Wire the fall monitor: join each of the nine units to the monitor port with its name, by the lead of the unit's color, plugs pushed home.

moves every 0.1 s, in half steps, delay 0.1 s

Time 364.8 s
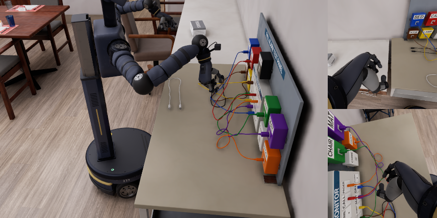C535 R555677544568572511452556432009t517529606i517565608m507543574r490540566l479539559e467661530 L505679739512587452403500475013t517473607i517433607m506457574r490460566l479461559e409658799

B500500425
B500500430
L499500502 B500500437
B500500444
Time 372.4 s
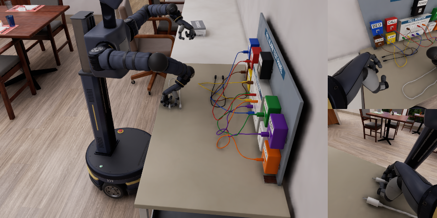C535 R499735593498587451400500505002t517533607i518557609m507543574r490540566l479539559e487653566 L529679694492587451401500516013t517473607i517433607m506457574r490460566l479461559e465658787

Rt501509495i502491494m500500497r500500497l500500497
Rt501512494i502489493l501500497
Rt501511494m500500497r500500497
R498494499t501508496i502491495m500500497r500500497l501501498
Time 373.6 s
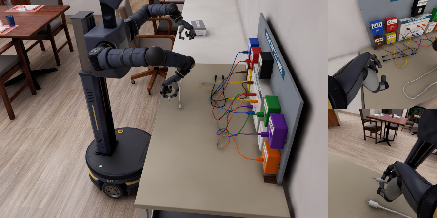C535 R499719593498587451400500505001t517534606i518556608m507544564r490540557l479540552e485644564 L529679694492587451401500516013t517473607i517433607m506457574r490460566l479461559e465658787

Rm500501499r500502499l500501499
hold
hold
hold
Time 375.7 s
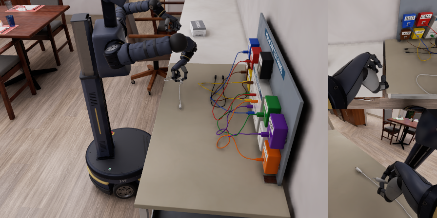C535 R516715628515587453405500470001t517534606i518556609m507545562r490542556l478541551e512641595 L510679733509587451402500481013t517473607i517433607m506457574r490460566l479461559e418658799

R550480460501476498500
R571474441504468498500
R583470432504460498500i501493495r500501500
R591464425504456498500
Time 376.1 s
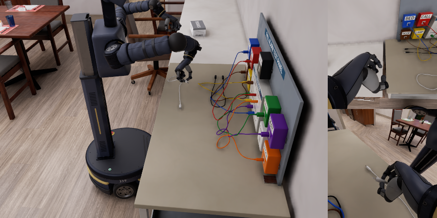C535 R526712621522588457410501456001t517534606i518556609m507545562r490542556l478541551e510639590 L510679733509587451402500481013t517473607i517433607m506457574r490460566l479461559e418658799

R595462423504454498500t501507497i502492495
R596464422504454498500t501508496i502490494e476474452
R597466420502454497500t500509495i502489493
R599466421504454498500t501511495i503488493
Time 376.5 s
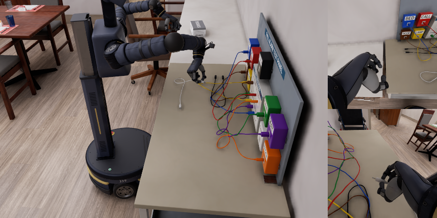C535 R546704605535589470429504429001t518534606i519556608m507545562r490543556l478541551e506634579 L510679733509587451402500481013t517473607i517433607m506457574r490460566l479461559e418658799

R599466421504452498500t501512494i503487492
R600468420504452498500
R601472421506454499500
R603482429506456499500e489522464
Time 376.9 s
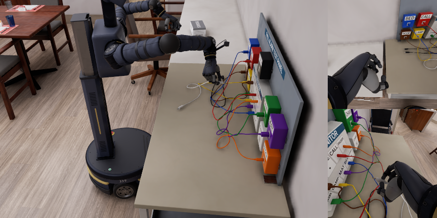C535 R568697588543589487458507410001t518534606i518556608m507545562r490543556l478541551e501632569 L510679733509587451402500481013t517473607i517433607m506457574r490460566l479461559e418658799

R595496439503460500500e500532477
R576514459501474498500
R553524482501486498500
R532520497
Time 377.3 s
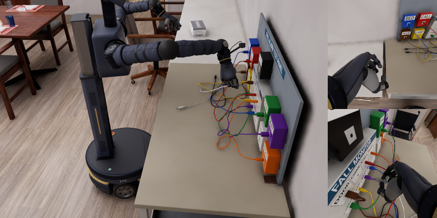C535 R587696576544590501483510402001t518534606i518556608m507545562r490543556l478541551e501637565 L510679733509587451402500481013t517473607i517433607m506457574r490460566l479461559e418658799

R517512500
Rt500510495i502489493
R503502500t500506497i502492495l500501500
Rt500505498i501493496
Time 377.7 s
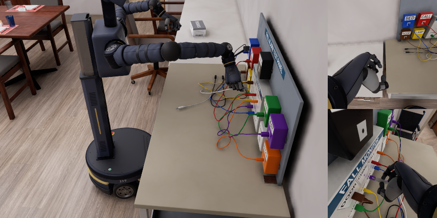C535 R592699576544590503486510402001t518534606i519556608m507545562r490543556l478541551e503640567 L510679733509587451402500481013t517473607i517433607m506457574r490460566l479461559e418658799

hold
hold
hold
R498500499
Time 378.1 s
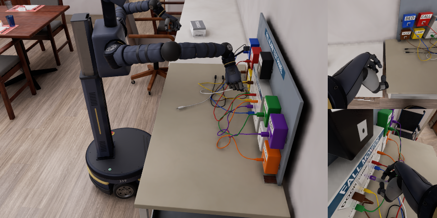C535 R592699576544590503486510402001t517534607i519556609m507545562r490543556l478542551e503640567 L510679733509587451402500481013t517473607i517433607m506457574r490460566l479461559e418658799

R501500498
R508500499
R518502499500502503500
R523502500501502506500
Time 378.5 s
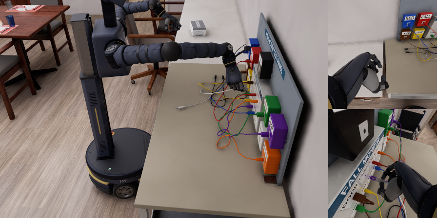C535 R594700575544590503485510402001t517534607i519556609m507545562r490543556l478542551e503640568 L510679733509587451402500481013t517473607i517433607m506457574r490460566l479461559e418658799

R521500498501502506500
R516500499
R510498497
R507500498
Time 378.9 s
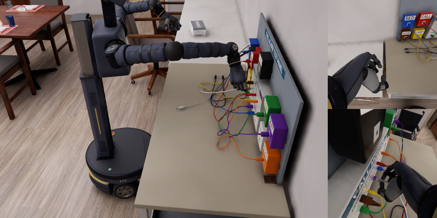C535 R598700575541591503484510402001t517534607i519556609m507545562r490543556l478542551e506642573 L510679733509587451402500481013t517473607i517433607m506457574r490460566l479461559e418658799

R507500498
R507500500
R506498499
R506498499
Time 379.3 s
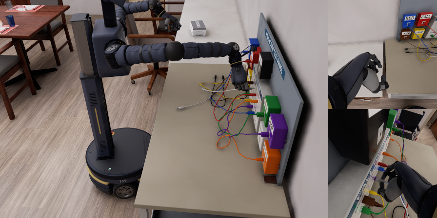C535 R599700575541591502484510402001t517534607i519556609m507545562r490543556l478542551e507643575 L510679733509587451402500481013t517473607i517433607m506457574r490460566l479461559e418658799

R506498499
hold
Rt501506497i501492495
Rt502508496i502491494
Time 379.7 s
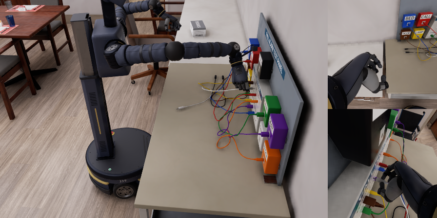C535 R600699575541591502484510402001t517534607i519556609m507545562r490543556l478542551e508644576 L510679733509587451402500481013t517473607i517433607m506457574r490460566l479461559e418658799

Rt502509495i502490493
Rt502513493i503486491m500500501l501499501
R508500499t504523485i505478482m500500502r500499501
R514500498t506532474i508471471
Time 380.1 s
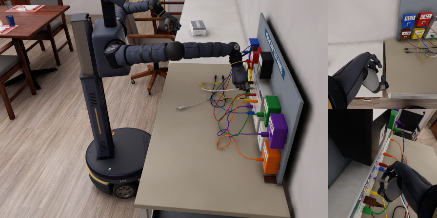C535 R600700575541591503484510402001t517534606i519556608m507545563r490543556l478542551e508644576 L510679733509587451402500481013t517473607i517433607m506457574r490460566l479461559e418658799

R518500496m499500500
R516500495t506533473i509470470m500500499r499501499
R516500495t506531475
R518500493t507530476i509467468
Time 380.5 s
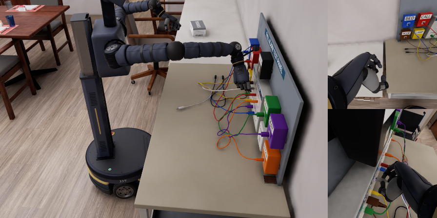C535 R602699575541591503484510402000t515538605i518559609m506545563r490543557l479541551e509645578 L509679734510587451402500481013t517473607i517433607m506457574r490460566l479461559e418658799

R519502492
R519502492
R515502494
Rt509529475i509467470l500501499
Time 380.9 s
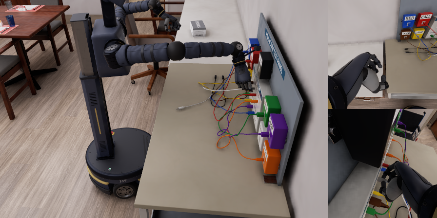C535 R603699575541591502484510402000t514538605i518559609m507545563r489543556l478541551e510646581 L509679734510587451402500481013t517473607i517433607m506457574r490460566l479461559e418658799

hold
hold
R505500496
R500500500t507523483i507472479
R498502499t502509495i502488495
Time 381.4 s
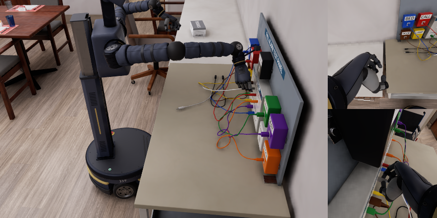C535 R603699575542591502484510402000t514539605i518560609m507545563r489543556l478542551e510646581 L509679734510587451402500481013t517473607i517433607m506457574r490460566l479461559e418658799

R500500500t500499500i500501500
Rt499498500i500503500
Rt499497499i499504499
Rt499496500i499504500
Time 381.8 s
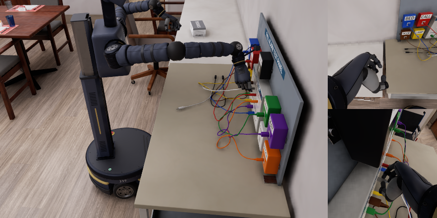C535 R603699575542591502484510402001t514537606i518561609m507545563r489543556l478542551e509645580 L510679733509587451402500481013t517473607i517433607m506457574r490460566l479461559e418658799

Rt501493501i499505499m500499505r500498503l500498503
Rt503495501i500502499m500500506r500499503l500499503
Ri500500499m500500506r500498507l501498506
Rm500500506r500500504l501499503
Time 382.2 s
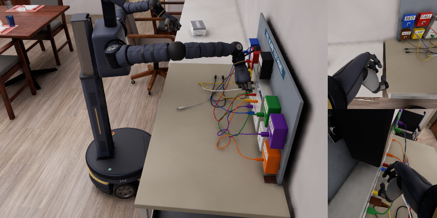C535 R603699575542591503484510402009t515531606i517566608m507544567r490542558l478541553e510646580 L510679733509587451402500481013t517473607i517433607m506457574r490460566l479461559e418658799

R496496499t501499500r500500504l501498503
R477476500m499500503r500500502l501499503
R457452501500498500500r500500502
R439432505498486499500m500500501r500500502
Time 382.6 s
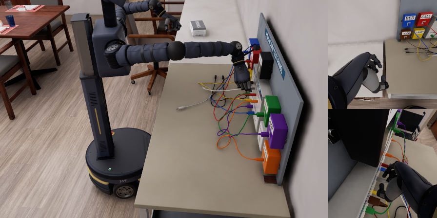C535 R602698575542591502484510402010t517529606i517565608m506544573r490541564l479539557e508643577 L510679733509587451402500481013t517473607i517433607m506457574r490460566l479461559e418658799

R434424518498472499500t500497501i499503500
R453436557498464499500i500503500r500499501l500500501
R478458596498460496500t500498500i500502500
R495478621498456496500e500474520
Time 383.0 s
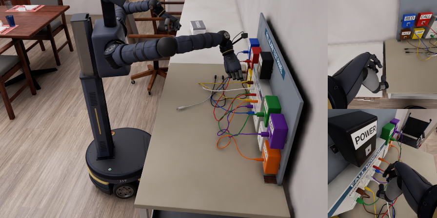C535 R589683581542590509502509400013t517527607i517567608m506544574r490541566l479539559e498632564 L509679733509587451402500481013t517473607i517433607m506457574r490460566l479461559e418658799

R497488625497456498500
R495490624498456496500
R493490622501456496500
R493492622500458497500
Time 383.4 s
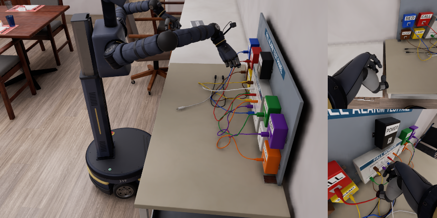C535 R588679608540589520534506406014t517527606i517568608m506544574r490540566l479539560e499628569 L510679734509587451402500481013t517473607i517433607m506457574r490460566l479461559e418659799

R495492624500458497500
R497494625501456496500
R496496622501456496500
R496510619501456496500e518504546
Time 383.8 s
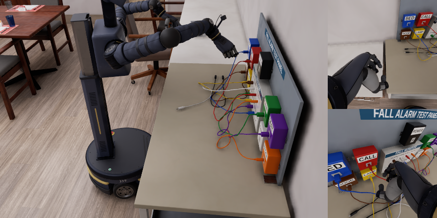C535 R586678635534589532562504422014t517527606i517568608m506544574r490540566l479539560e503628578 L510679734509587451402500481013t517473607i517433607m506457574r490460566l479461559e418658799

R496532612502456494500
R499568589504458495500
R501598563502458497500
R502618537502456497500
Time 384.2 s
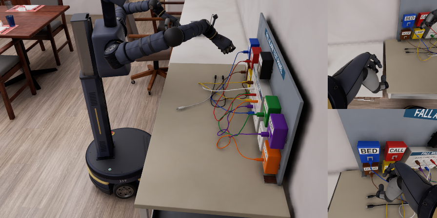C535 R585685660525587542584502446014t517527606i517568608m506544574r490540566l479539560e507632586 L510679734509587451402500481013t517473607i517433607m506457574r490460566l479461559e418658799

R503624520504458495500
R503620510504460495500
R502610507502464497500e507562490
R502588501502476497500e505548496
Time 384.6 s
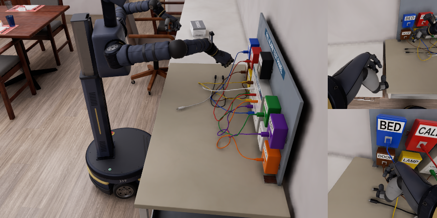C535 R585710667512586549597500475014t517527606i517568608m506544574r490540566l479539560e511647585 L510679733509587451402500481013t517473607i517433607m506457574r490460566l479461559e418658799

R501564498501488498500
R500538497
R500520497
R500508500
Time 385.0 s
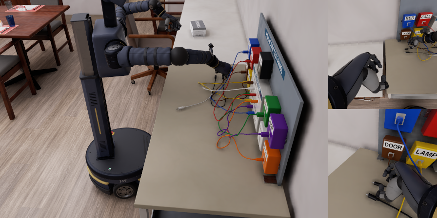C535 R585725667507586551599500487014t517527606i517568608m506544574r490540566l479539560e512655585 L510679733509587451402500481013t517473607i517433607m506457574r490460566l479461559e418658799

hold
hold
hold
R502516507494500501500
